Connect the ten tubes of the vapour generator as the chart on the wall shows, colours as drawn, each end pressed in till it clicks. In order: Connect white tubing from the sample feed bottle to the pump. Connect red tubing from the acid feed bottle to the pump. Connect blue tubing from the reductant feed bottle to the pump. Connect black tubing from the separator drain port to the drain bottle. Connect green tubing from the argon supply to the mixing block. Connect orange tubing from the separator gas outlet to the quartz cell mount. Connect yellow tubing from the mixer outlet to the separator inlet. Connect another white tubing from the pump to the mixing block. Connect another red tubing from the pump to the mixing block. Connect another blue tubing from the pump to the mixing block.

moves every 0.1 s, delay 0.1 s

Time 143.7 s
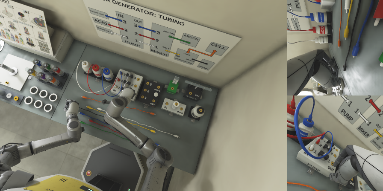C576 R484782316509600496541500591012t515531634i517571635m507547581r489544572e526733227 L382796307424558529464500407014t515470634i516428635m507453580r489457572e338738231

R512522470496498483500e482520476
R513528456494497477500e475525465
R512529444492496472500e469526458
R508525436489496470500e464525453
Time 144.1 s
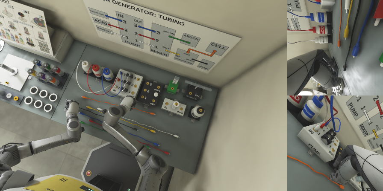C576 R490792299540591489536495593012t515531634i517571635m507547581r489544572e517743212 L382796307424558529464500407014t515470634i516428635m507453580r489457572e338738231

R503518433488497470500e462521453
R498509436488497472500e463516456
R495503444488498476500e467510463
R494500458491499482500e475506473
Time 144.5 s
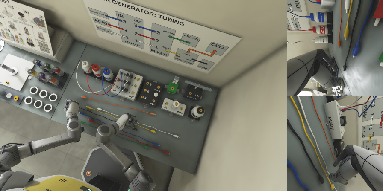C576 R492796272572566478530498595012t515531634i517571635m507547581r489544572e502750193 L382796307424558529464500407014t515470634i516428635m507453580r489457572e338738231

R495498475495499489500e484503485
R499499489497500496500
hold
hold
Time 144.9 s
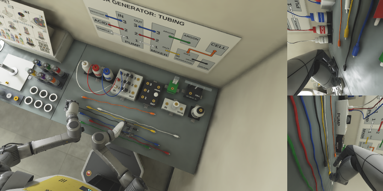C576 R491796266578558476530500596012t515531634i517571635m507547581r489544572e499751188 L382796307424558529464500407014t515470634i516428635m507453580r489457572e339738231

hold
R500510499501501499500 L500510499500501500500
R499520499501502499500 L500519500500503500500
R500518499500502500500 L501517500
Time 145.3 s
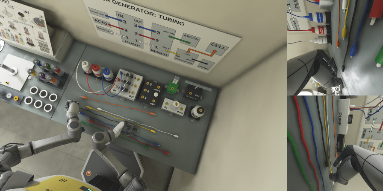C576 R490800266578557475531499595012t515531634i517571635m507547581r489544572e497751189 L382800307424557531463500407014t515470634i516428635m507453580r489457572e339738231

R501510499 L501510499
R500504497 L500504496
R499501495 L499501494
R499501496i500499500 L499500496
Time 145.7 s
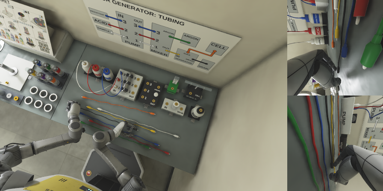C576 R490803265578557474532499595012t515531634i516571636m507547581r489544572e496751189 L382803307425558531462500408014t515470634i516427635m507453580r489457572e340739231

R500500498 L500499499i501502500
R501497500 L501496501
R502494502i500498500 L501493502i501503500
R502496507 L504496507
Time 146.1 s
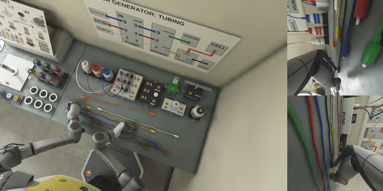C576 R490802266578557474532500595012t515531634i516570636m507547581r489544572e496751189 L382802307425558531462500408013t515470634i517429635m507453580r489457572e339738231

R503501511 L507501511i499500500
R503506510 L506505508
R502508505i500501500 L503507504
R501507500 L502507500
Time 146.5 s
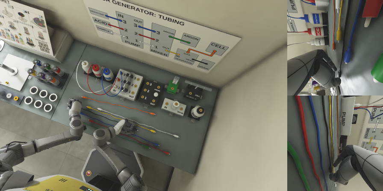C576 R491804270578557474532500595011t515531634i516570636m507547581r489544572e495750193 L384804311424558531462500407013t515470634i516429635m507453580r489457572e342740233

R500506498 L501505499
L500503498
R501501499
Ri500499500
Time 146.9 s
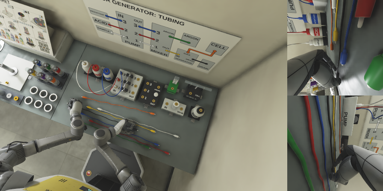C576 R491805269578557474532499595012t515531634i516571636m507547581r489544572e494750193 L384805311424557531462500408013t515470634i516428635m507453580r489457572e343740233

hold
Rt500502500i500497500 Lt500498500i500502500
Rt501505500i501494500 Lt501495500i501505500
Ri501493500
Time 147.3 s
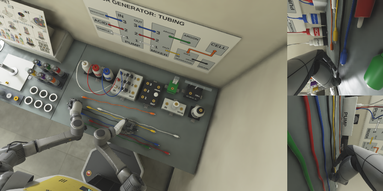C576 R491805270578557474532499595011t515531634i516570636m507547581r489544572e494750193 L384805311424557532462500408013t515470635i516429636m507453580r489457572e343740233

Rt501506500i501492500 Lt501494500i501506500
Rt501506500i501491499 L500501499t501493500i501507500
Rt501506500i502490499 Lt501493499i501507499
Rt501506500i501489499 L500501499t501492499i501509499
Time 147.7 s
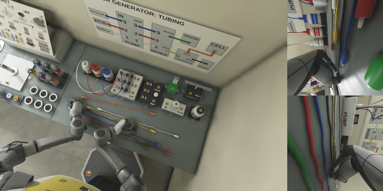C576 R491805270578557474532499595004t516535635i517564637m507547581r489544572e494750193 L384805311424557532462500408007t516467635i516433636m507453580r489457572e343740234

Rt501507500i501491499 Lt501491499i501508499
Rt501505499i501494499
Rt501513496i502487496m500500498r500500498 Lt501492499i501508499
Rt503522491i504479491m500500496r500500497 Lt501492498i501508498m500500499r500500499
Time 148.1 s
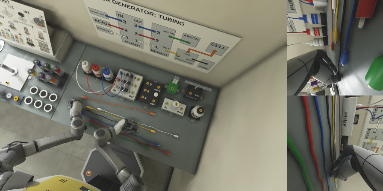C576 R491805270578557474532500595001t516536636i517560637m507547580r489544571e494750193 L384805311424557531462500408002t516463636i517438637m507453580r489457572e343740234

Rt503529488i505473487r500500497 Lt502483494i503516494m500500497r500500497
R501502498t503527489m500500497r500500497 Lt503474489i505524489m500500496
Rt503525490m500500497r500500497 Lt503472488i505525488r500500497
R501502498t503525490m500500497r500500497 L500501498t503473489i505526488m500500497r500500497
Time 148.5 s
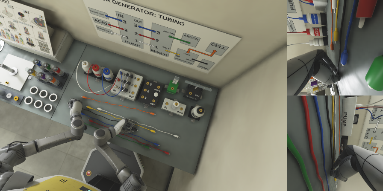C576 R491805270578557474532499595000t517539635i517561637m507547576r489544567e494750193 L384805311424557531462500408000t516462635i517440636m507453577r489457569e343740234

R500498498t503525490m500500497r500500497 L500497498t503473490m500500497r500500497e498498503
R500492498t503525490m500500497r500501497 L501492498t503474490m500500497r500500497
R499484499t503525490m500500497r500501497 L502483499t502477492i504522491m500500497r500499497
R499479499t502518494i503479492m500500497r500501497 L502479498t502484495i503515495m500500497r500499497
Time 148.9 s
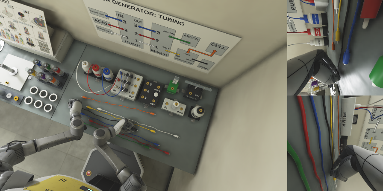C576 R490802270578557474532500595000t517539635i518560636m507547572r489545563e495750193 L385802311425558531462500408000t517461635i517439636m507453573r489457565e342739234

R500485498t501512496i501485495m500500497r500501497 L501485497t501487496i502513496m500500497r500499497
Rt501512496m500501497 L501494498t501487496m500500497r500499497
Rt502512496r500501499 Lt501487496m500500497
Rt502513496r500501499 Lt501487496i502514495m500499497r500499499
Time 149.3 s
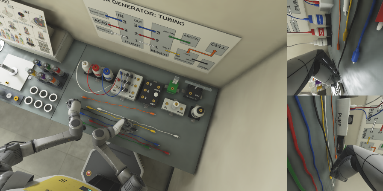C576 R490798270578557474532500595001t516537635i517560637m507548568r489546561e495750192 L385798310425558531462500408000t516462635i517439636m507452570r489455561e341739234

Rt502514496m500501499
Rt502514496 Lt501486496r500498499
hold
R500497499 L500496499
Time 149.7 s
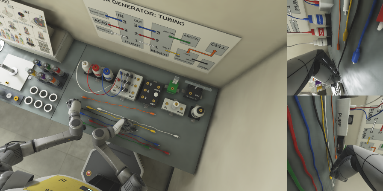C576 R490798270578557474532500595001t516537635i517560637m507549567r489546560e495750192 L385798311425558531462500408001t516462635i517439636m507451568r489453560e341739234

R500491500501500501500 L501489499499500499500
R501485502502499504500e508500500 L503481499499501497500
R502481505502498507500e512501499 L506474500498502493500
R502479510504497511500t502515496 L509468501496503489500
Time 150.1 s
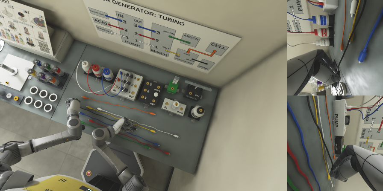C576 R490793271575562476531500595001t516537635i517560637m507549567r489546560e498750192 L386791311428563531460500408001t516462635i517439636m507451568r489453560e338737233

R502481515505496514500t502518494i503483493 L512464502494504486500t502483494i503515494e483488506
R502483518506496516500t502514496i502486495 L514462503493504485500t502481493i503518493e484487508
R504486520506496516500t502514496 L516461503494504484500t502478492i503520491e487489508
R504487522506496516500t502514496 L517461504494504483500t502477491i504523490
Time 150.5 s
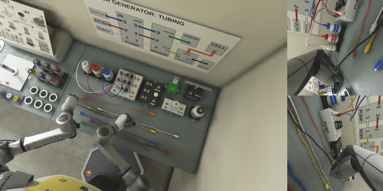C576 R491786280559579486525499597001t516537635i517560636m507549567r489546560e504750191 L393776312447580528455502411000t517461635i517439636m507451568r489453560e331732236

R504487523507496516500t502514496 L517462504494504483500t503475490i505525489
R504487523508497516500 L517463504495503483500t503474489i505526488
R504487522510499515500t502516495i503483494e514498503 L517466504498500483500t503475490i505525489
R504488521512501514500t502515496i502485495e520497506 L516470503500498482500t502483494i503518493
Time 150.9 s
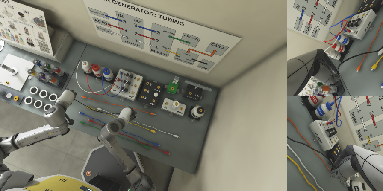C576 R491781291539592497522493597001t516538635i517560636m507549567r489546560e508750192 L401761314470592524453507412000t517461635i517439636m507451568r489453560e328729239

R505490520512502514500e524495507 L516474503500497482500t501487496i502513495
R504490520512503514500t502514496i502486495e523494509 L516478503500496482500t501487496
R504490521511504513500t502516495i503483494e521494511 L516480503500494483500t501487496
R504491521510505513500t502514495i503484494e519494511 L516481503500494483500t501486496
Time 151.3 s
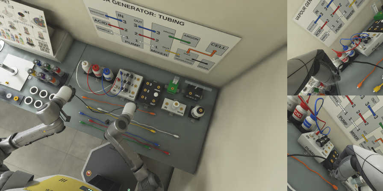C576 R492778301521597512529482594001t516538635i517560637m507549567r489546560e518748196 L409751316494597522462519409000t516462635i517439636m507451568r489453560e330731237

R504490522510506514500i502486495e515494510 L516481504500494483500t501486496
R505490522510506514500e507497507 L516482504499493483500t501486496
R504491522509506514500e499499506 L516483503498492484500t501486496i502513496
R504491523508506514500t503516495i503484494e497499507 L517483503497492484500t501486496
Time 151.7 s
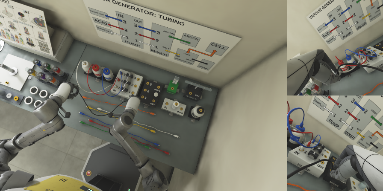C576 R493774312502597524542477588001t516537635i517560636m507549567r489546560e521746200 L417744318517596521477525406001t516462635i517439636m507451568r489453560e337736236

R504491523508507514500t502515496i502485495e503496511 L518483504497492484500t501486496
R504491523507508514500t502517494i503483493e506495514 L518483504496492484500t501486496i502514495
R505491523506508515500t502515496i502485495e503495514 L518483504495491485500t501486496
R504490524506508515500t502514496i502486495e503494515 L518483503494491486500t501486496
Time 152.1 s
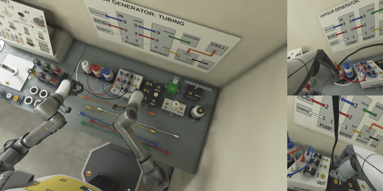C576 R493770323484592535556480580001t516537635i517560636m507549567r489546560e522744205 L425737320537591518495521402000t516462635i517439636m507451568r489453560e348741237

R504491523505508515500t503516495i503484494e506492518 L518483503494491486500t501486495
R504491524504508515500e508490520 L519483504494490486500t501486495
R504491525503508515500t502514495i502486495e505490522 L520483504493490487500t501486495
R503491527502509513500t502516495i502484494e504488526 L521482504493489490500t501486496
